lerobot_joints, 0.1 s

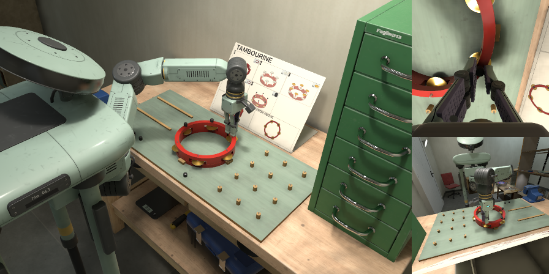R joints -48 112 84 96 68 93 39, 730 -34 78, 0 0 -100, 100 1 0, 12. Torso joints 591. Base. Camera -160 -754 929, 57 55 -62, 70 -71 1
{"j1.pos": -47.6, "j2.pos": 112.0, "j3.pos": 83.6, "j4.pos": 96.3, "j5.pos": 67.6, "j6.pos": 93.4, "j7.pos": 38.9, "grip.pos": 10, "t1.pos": 591.3, "forward.pos": 0.0, "left.pos": 0.0, "turn_left.pos": 0.0}

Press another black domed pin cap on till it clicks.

{"j1.pos": -47.6, "j2.pos": 112.0, "j3.pos": 83.6, "j4.pos": 96.3, "j5.pos": 67.6, "j6.pos": 93.4, "j7.pos": 38.9, "grip.pos": 22, "t1.pos": 591.3, "forward.pos": 0.0, "left.pos": 0.0, "turn_left.pos": 0.0}
